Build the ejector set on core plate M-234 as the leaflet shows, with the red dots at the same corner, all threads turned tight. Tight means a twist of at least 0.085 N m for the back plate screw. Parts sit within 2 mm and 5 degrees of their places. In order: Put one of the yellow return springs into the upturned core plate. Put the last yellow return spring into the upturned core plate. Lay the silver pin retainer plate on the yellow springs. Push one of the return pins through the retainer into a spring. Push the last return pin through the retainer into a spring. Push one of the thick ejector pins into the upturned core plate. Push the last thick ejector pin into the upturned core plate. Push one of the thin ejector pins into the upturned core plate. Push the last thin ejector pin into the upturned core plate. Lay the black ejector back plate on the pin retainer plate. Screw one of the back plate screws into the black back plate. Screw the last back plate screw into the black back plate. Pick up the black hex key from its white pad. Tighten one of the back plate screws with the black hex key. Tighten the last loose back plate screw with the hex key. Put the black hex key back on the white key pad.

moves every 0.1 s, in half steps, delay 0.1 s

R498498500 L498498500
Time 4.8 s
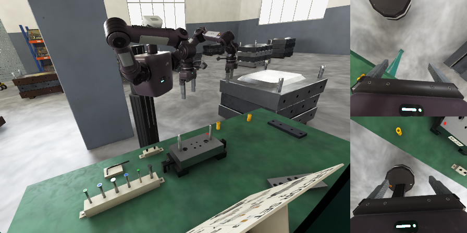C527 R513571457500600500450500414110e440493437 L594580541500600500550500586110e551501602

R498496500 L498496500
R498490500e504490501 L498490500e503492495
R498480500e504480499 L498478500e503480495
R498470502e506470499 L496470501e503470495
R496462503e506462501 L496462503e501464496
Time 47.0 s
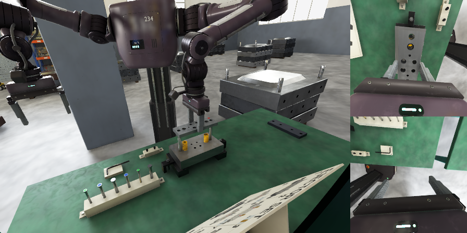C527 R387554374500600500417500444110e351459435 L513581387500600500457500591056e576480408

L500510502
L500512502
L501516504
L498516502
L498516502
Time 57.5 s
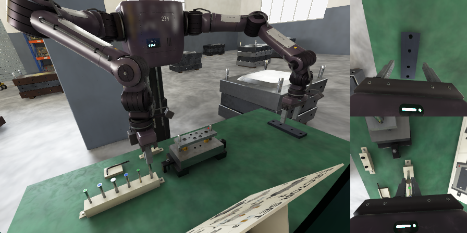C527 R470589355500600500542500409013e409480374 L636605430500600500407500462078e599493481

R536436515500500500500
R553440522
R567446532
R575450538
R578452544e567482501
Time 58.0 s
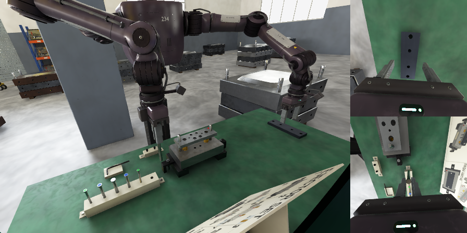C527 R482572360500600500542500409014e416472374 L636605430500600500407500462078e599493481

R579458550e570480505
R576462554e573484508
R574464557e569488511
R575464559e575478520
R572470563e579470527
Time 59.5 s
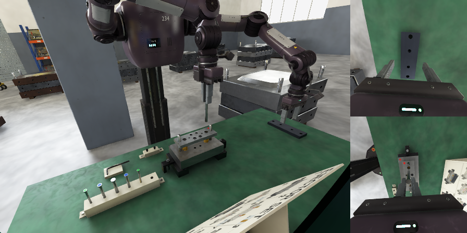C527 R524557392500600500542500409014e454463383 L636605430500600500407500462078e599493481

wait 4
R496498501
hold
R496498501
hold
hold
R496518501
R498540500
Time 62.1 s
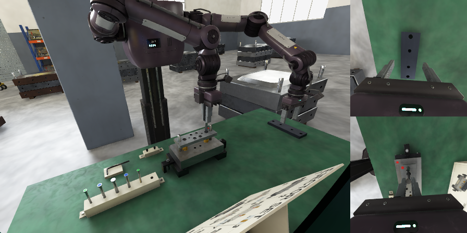C527 R525578392500600500542500409014e458474382 L636606430500600500407500462078e599493481

R496524501
R496522503
R496522503
R498520500
R498520500
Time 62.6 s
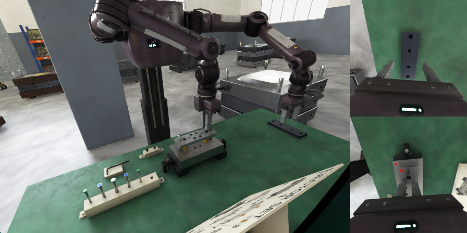C527 R525585392500600500542500409013e460479382 L636605430500600500407500462078e599493481

R496520503
R496518501500500498510
R496510501
R496502501500500500500
hold
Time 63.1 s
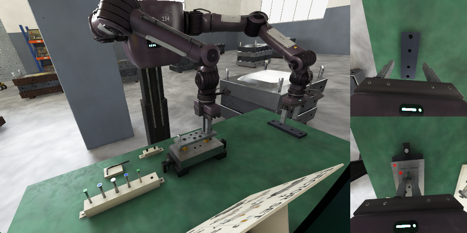C527 R525590392500600500543500410015e460482382 L636605430500600500407500462078e599493481

hold
hold
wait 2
R487480494
R473460487500500500506
R450452475e453462481
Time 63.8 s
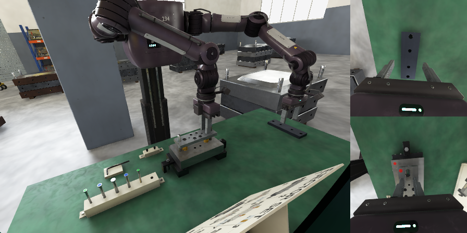C527 R523587391500600500543500410023e459481382 L637606430500600500407500462078e599493481

R430456465e438464477
R418466455e424468476
R415478452e423476481
R413486450e424484484
R413492450e422488489
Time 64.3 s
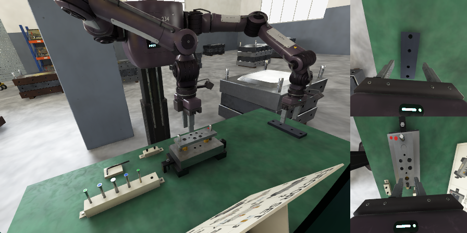C527 R503578380500600500543500410029e440472376 L636605430500600500407500462078e599493481

R412498448e427492494
R412502448e428496498
R412504448e431498501
R412508448e427512502
R414510448e427522504
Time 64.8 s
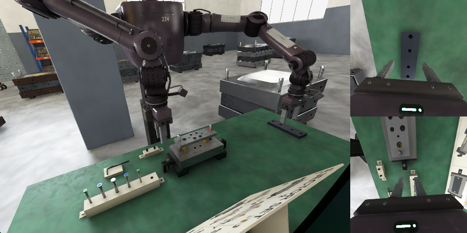C527 R479578366500600500543500410029e418470375 L636605430500600500407500462078e599493481

R412512448e430526508
R414512448e435528511
R415516450e440530514
R417518451e448530514
R419520453e462522512
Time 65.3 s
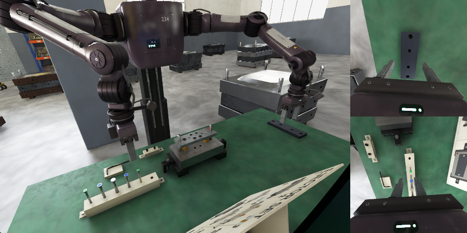C527 R456582351500600500543500410029e398477378 L636606430500600500407500462078e599493481

R435520462
R454522474
R475516485e494520501
R486508493e496520501
R491504498
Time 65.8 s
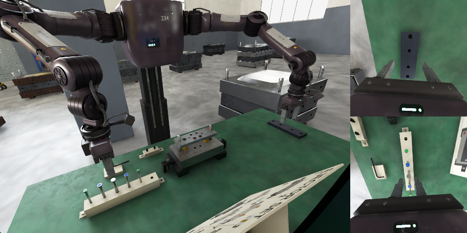C527 R443588343500600500543500410029e390481381 L636605430500600500407500462078e598493481

hold
R498498502
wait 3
R500498502
hold
hold
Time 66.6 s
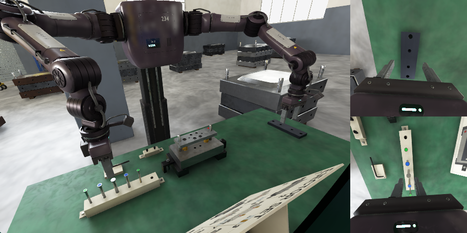C527 R443588343500600500543500410029e389483381 L636605430500600500407500462078e598493481

R498500502
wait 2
R498514502
R498530502
R498534502
R498530500
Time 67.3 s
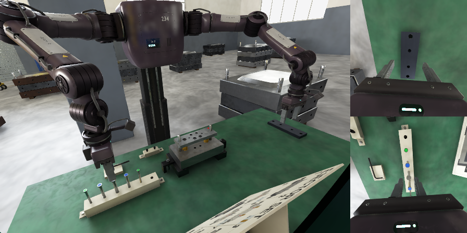C527 R443592343500600500543500410029e390484380 L636605430500600500407500462078e599493481

R498524500
R498514502
R498506502
hold
hold
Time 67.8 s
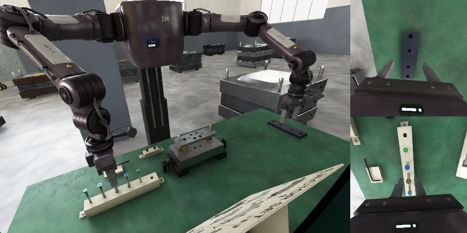C527 R443597343500600500543500410029e392487379 L636605430500600500407500462078e599493481

R498498502500500498470
hold
R498500500
hold
hold
hold
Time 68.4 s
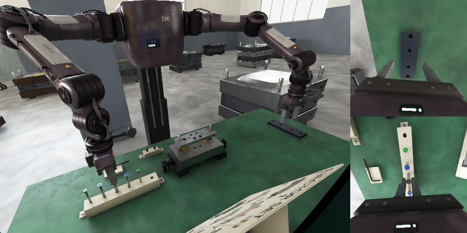C527 R443597343501600500543500410014e392487380 L636605430500600500407500462078e599493481

hold
hold
R498476502
R498452502
R498438502
R498432502
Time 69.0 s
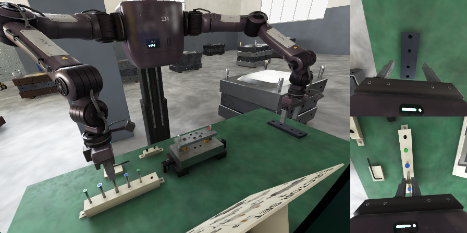C527 R443591343501600500543500410014e390485380 L636605430500600500407500462078e598493481

R505420507e497466505
R513410512
R526408519
R541414531
R557428540e533454491
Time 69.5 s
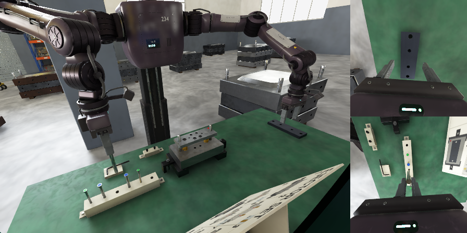C527 R447568346501600500543499410014e386477383 L636605430500600500407500462078e599493481

R569444548e548450486
R576460554e558456484
R581472557500500500500e564468483
R581484557e568480483
R581492559e574488483
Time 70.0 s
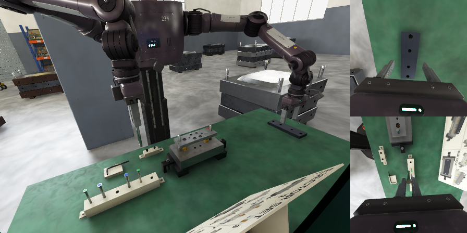C527 R468556359500600499543499410014e398465380 L636606430500600500407500462078e598493481

R581498559e578494485
R583502557e586486489
R583506557e591480496
R578506556e587492499
R562506547e569504501
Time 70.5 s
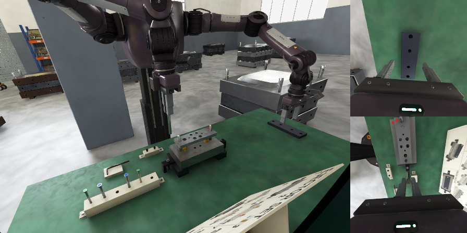C527 R492556375500600500543500410014e419461377 L636606430500600500407500462078e599493481

R543506534
R526502519
R513500512
R503500506
hold
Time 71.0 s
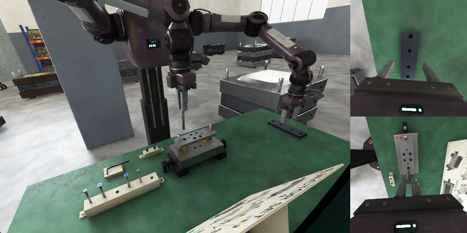C527 R502558382500600500543500410014e431462377 L636605430500600500407500462078e599493481

hold
hold
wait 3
R494498501
hold
hold
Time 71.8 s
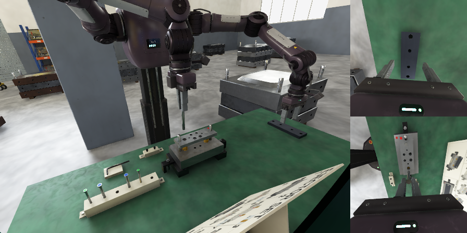C527 R501558381500600500543500410014e431462377 L636606430500600500407500462078e599493481

hold
R498520502
R498540502
R498548500
R498544500
R496532503500500500500
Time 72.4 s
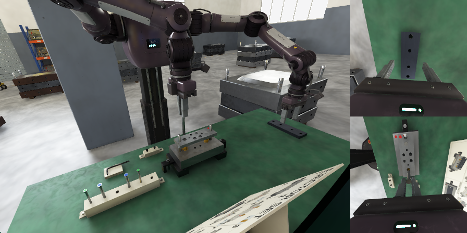C527 R502565381500600500543500410014e433466376 L636606430500600500407500462078e599493481

R496518503
R498512502
R498512500
hold
R496500501
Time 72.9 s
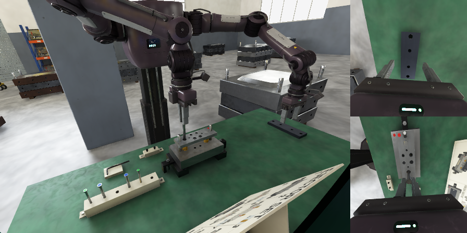C527 R502571382500600500543500410014e435470375 L636605430500600500407500462078e599493481

hold
hold
R496514501e513504502
R496530501
R496538501
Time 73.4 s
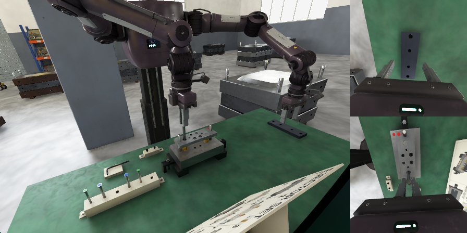C527 R502574381500600500543500410014e435470375 L636605430500600500407500462078e599493481

R496538501
R498532500
R496524503
R496522503
R498522500
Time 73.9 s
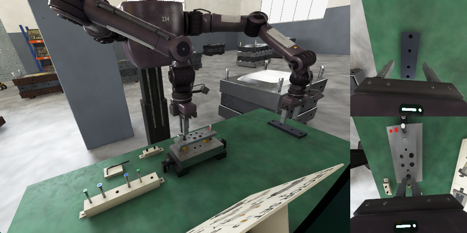C527 R502583381500600500543500410014e437475375 L636606430500600500407500462078e599493481

R498522500
R496520501
R496520501
R498518500500500500510
R498510500500500500509
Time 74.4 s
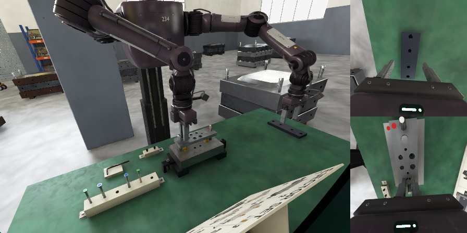C527 R502589381500600500543500410014e439479374 L636605430500600500407500462078e599493481

hold
hold
hold
hold
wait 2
R501476504e505480503
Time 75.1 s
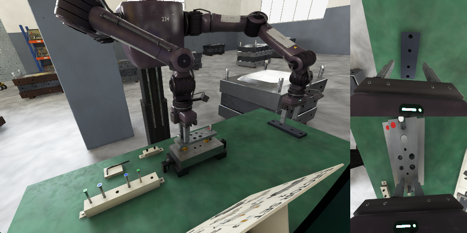C527 R502590381500600500543500410023e439480374 L636605430500600500407500462078e599493481

R505450505500500500504
R502434502
R493432497
R481438487
R467450478
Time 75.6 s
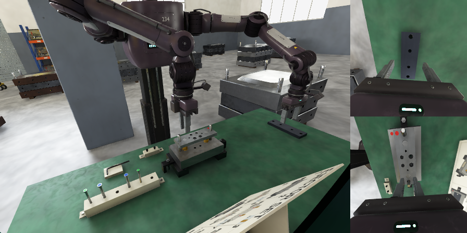C527 R502577381500600500543500410025e437472375 L636606430500600500407500462078e599493481

R451468467
R439486459e447486498
R425502452e441494499
R418512447e435502501
R416520445e437510502
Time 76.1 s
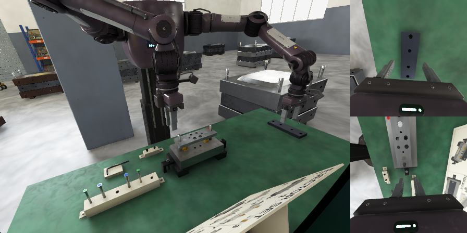C527 R489570371500600500543500410027e422467375 L636605430500600500407500462078e599493481

R416524445e442512503
R418530447e444526503
R419536449e446534505
R421540450e448542506
R426540454e456542507
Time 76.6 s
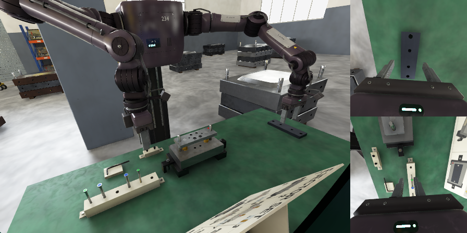C527 R466578356500600500543500410027e404472377 L636606430500600500407500462078e599493481

R440536463
R458530476
R477522486
R486512493
R493504497e500514498
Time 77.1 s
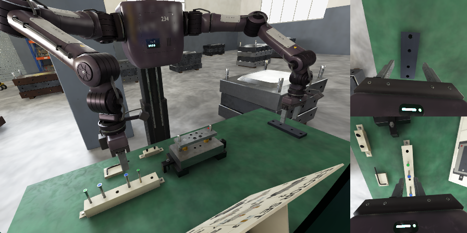C527 R452587347500600500543500410027e396479378 L636605430500600500407500462078e599493481

Re500510500
hold
hold
R498512502
R496532503
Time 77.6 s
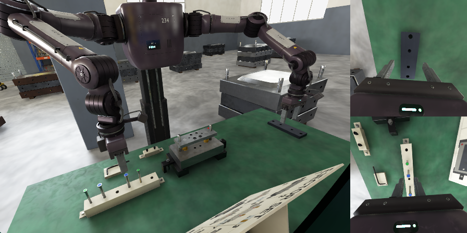C527 R452588347500600500543500410027e395481378 L636605430500600500407500462078e599494482

R496536503
R498530500
R498522502e507524496
R498514502e502522498
R496506501
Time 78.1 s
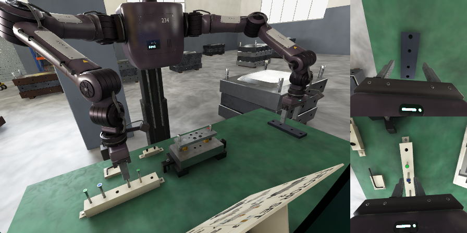C527 R452596347500600500543500410027e397486377 L636606430500600500407500462078e599494482

hold
hold
R498498502500500498473
hold
hold
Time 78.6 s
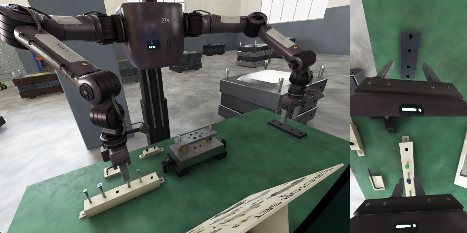C527 R451597347500600500543500410027e396487378 L636605430500600500407500462078e599494482

hold
hold
hold
hold
hold
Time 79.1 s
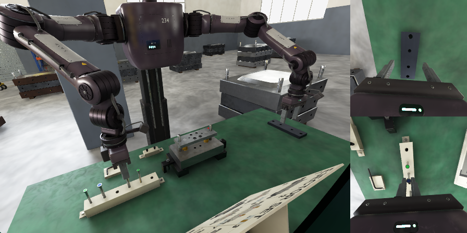C527 R451597347501600500543500410011e396487378 L636605430500600500407500462078e599494482

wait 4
R500500502
hold
hold
hold
R498476502e504484499 Le495496487
R498450502
R498436500
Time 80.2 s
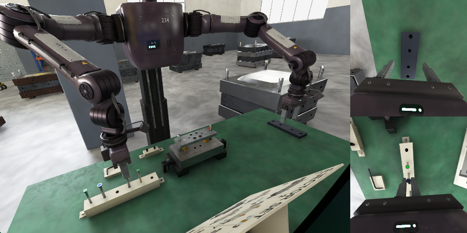C527 R452595347500600500543500410011e396485378 L636605430500600500407500462078e599493481

R499430504
R505414507
R517406513
R533408522e518460498
R551414533e537452493
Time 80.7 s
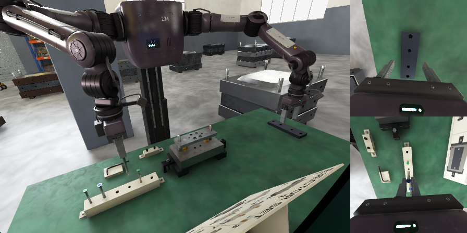C527 R454574348501600500543499410011e392477380 L636605430500600500407500462078e599493481

R567432542500500502500e553450490
R579450548e565458487
R583466551e575460489
R588476554e580468490
R588486556e582484490
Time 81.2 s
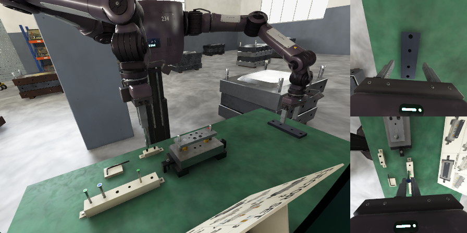C527 R473557359500600500542500409011e405464378 L636606430500600500407500462078e598493481

R588492556e584496492
R588498554e587500495
R588502556e587504499
R588504556e591508505
R586508554e592506512
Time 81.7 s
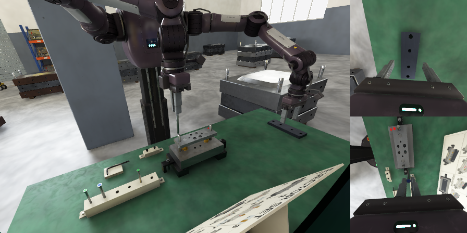C527 R499555374500600500542500409011e428462377 L636605430500600500407500462078e599493481

R572506545e582494521
R551504533e561490521
R529502521e537498513
R514500511e524504508
R505500505e513504504
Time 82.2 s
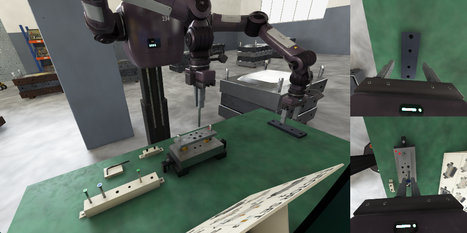C527 R517557385500600500543500409011e447461381 L637606431500600500407500462078e599493481

hold
hold
hold
R496518503
R496538503
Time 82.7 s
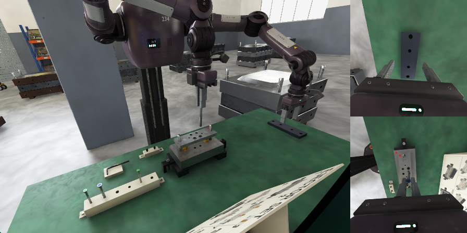C527 R518558385500600500543500409011e448462381 L636605430500600500407500462078e599493481

R496548501
R496546499
R496532501
R496518503
R496514503
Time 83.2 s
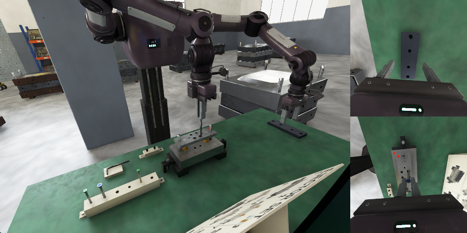C527 R518569385500600500543500410011e450468380 L636606430500600500407500462078e599493481

R496512501
hold
hold
hold
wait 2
R496514501
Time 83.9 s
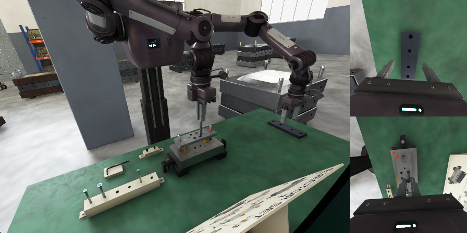C527 R518571385500600500543500410011e450470380 L636606430500600500407500462078e599493481

R494530501
R496538501e515520501
R496538501e517520503
R496532501
R496526501
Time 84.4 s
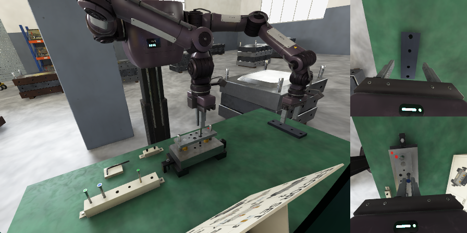C527 R518579385500600500543500410011e452474379 L636605430500600500407500462078e599493481

R496522501
R498522500
R498522500
R498520502
R498518502
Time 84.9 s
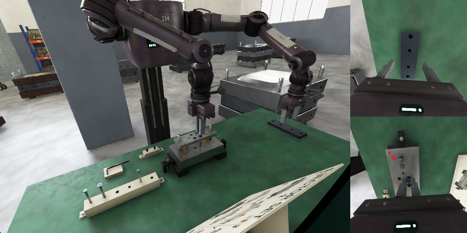C527 R517586385500600500543500409011e453478379 L636605430500600500407500462078e599493481

R498518502500500500510
R498512500
hold
R498500502500500498500
hold
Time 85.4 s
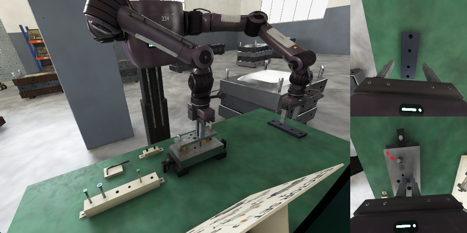C527 R517590385500600500543500410018e454481379 L636605430500600500407500462078e598493481

hold
hold
hold
R492478500
R485454495500500500506
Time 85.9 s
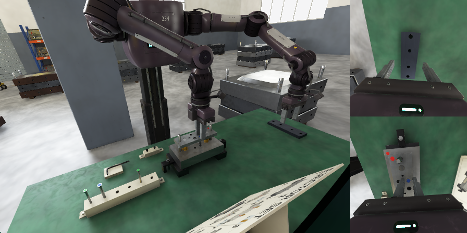C527 R517589385500600500543500410021e454480379 L636606430500600500407500462078e598493481

R468448484e468460492
R448458476
R430468463
R416476455
R409486451
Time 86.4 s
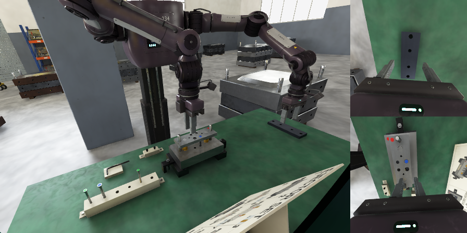C527 R505578378500600500543500410027e442472376 L636605430500600500407500462078e599493481

R406492449e421486493
R407498451e426488498
R407502451
R406506449e421516501
R406508449e417530504
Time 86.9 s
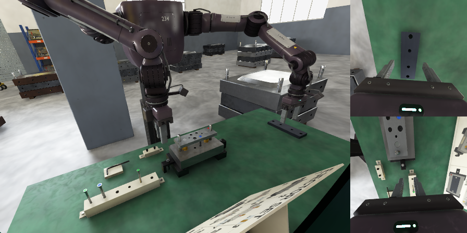C527 R480577364500600500543500410027e419468375 L636605430500600500407500462078e598493481

R404512450e424530509
R406512449e427534512
R406514449e436534515
R406516449e448520516
R409520451e456520517
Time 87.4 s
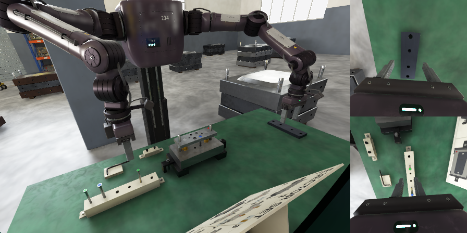C527 R454581350500600500543500410027e396477378 L636605430500600500407500462078e598493481

R413520454e462524516
R430522463
R448520474
R468516484
R482508491
